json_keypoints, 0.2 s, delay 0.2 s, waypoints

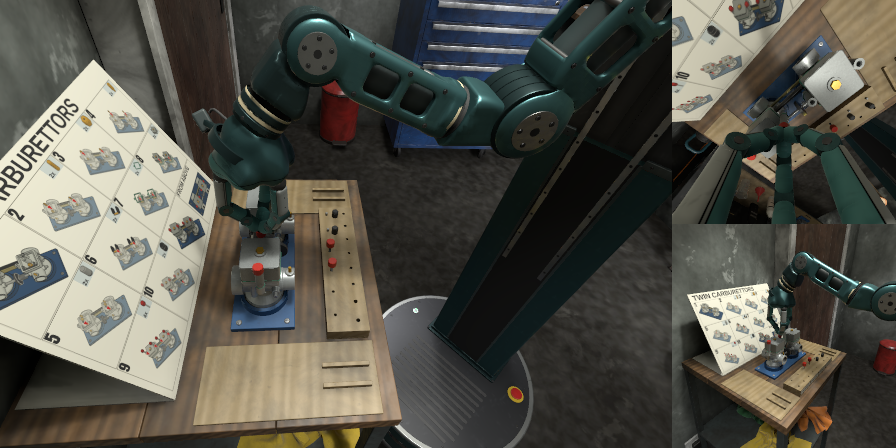R 466 -272 148, 0 0 -100, -93 38 0, 0, tips 0 -7 152, 5 3 151, -6 3 152. Base. Camera 657 40 520, -52 -46 -72, -72 69 8
{"arm": {"points": [466.1, -272.2, 268.4, 475.0, -276.0, 148.4, 456.5, -268.5, 148.5], "thumb": [0.0, -6.8, 151.5], "index": [5.1, 3.0, 150.7], "middle": [-5.9, 3.4, 151.8]}, "base": [0.0, 0.0, 0.000]}

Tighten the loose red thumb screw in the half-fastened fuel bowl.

{"arm": {"points": [464.2, -273.1, 272.4, 481.9, -265.3, 152.4, 446.7, -282.1, 152.5], "thumb": [0.0, 12.2, 139.6], "index": [-17.9, -10.0, 132.8], "middle": [19.1, -10.6, 132.0]}}
